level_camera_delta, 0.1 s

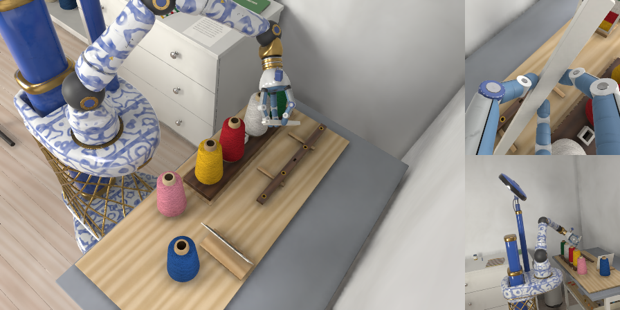R 198 781 673, 17 58 -79, -84 51 20, 32, tips 0 -14 147, 22 15 147, -26 17 147. Base. Camera 1794, 7 82 57, 100 -8 0

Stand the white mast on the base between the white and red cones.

R499482500483490501485t500522487i494481494m500487498 B500500500
